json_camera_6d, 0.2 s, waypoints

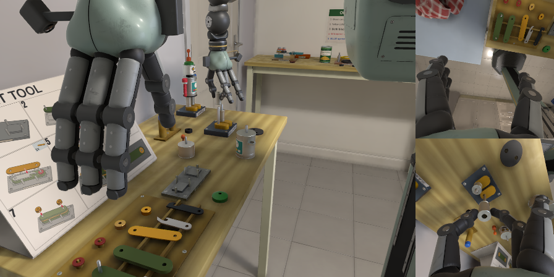R 36 -150 1065, 2 92 39, 61 30 -73, 19, tips 0 -20 145, 23 92 138, 0 17 147, -23 92 138. L -71 1 313, 2 92 39, 30 -38 88, 126, tips 0 76 145, 23 -74 147, 0 -74 147, -23 -74 147. Base. Camera 1269, -1 -92 -39
{"right": {"position": [0.036, -0.150, 1.065], "rotation": [0.792, -0.252, 0.556, 0.611, 0.298, -0.734], "gripper": 0.019, "thumb": [0.000, -0.020, 0.145], "index": [0.023, 0.092, 0.138], "middle": [0.000, 0.017, 0.147], "ring": [-0.023, 0.092, 0.138]}, "left": {"position": [-0.071, 0.001, 0.313], "rotation": [-0.955, -0.101, 0.278, 0.295, -0.380, 0.877], "gripper": 0.126, "thumb": [0.000, 0.076, 0.145], "index": [0.023, -0.074, 0.147], "middle": [0.000, -0.074, 0.147], "ring": [-0.023, -0.074, 0.147]}, "base": [0.000, 0.000, 0.000]}

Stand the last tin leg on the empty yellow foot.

{"right": {"position": [0.037, -0.147, 1.066], "rotation": [0.793, -0.247, 0.557, 0.609, 0.302, -0.733], "gripper": 0.004, "thumb": [0.000, -0.016, 0.143], "index": [0.023, 0.092, 0.138], "middle": [0.000, 0.010, 0.144], "ring": [-0.023, 0.092, 0.138]}, "left": {"position": [-0.072, 0.001, 0.313], "rotation": [-0.955, -0.100, 0.278, 0.295, -0.380, 0.877], "gripper": 0.126, "thumb": [0.000, 0.076, 0.145], "index": [0.023, -0.074, 0.147], "middle": [0.000, -0.074, 0.147], "ring": [-0.023, -0.074, 0.147]}, "base": [0.000, 0.000, 0.000]}
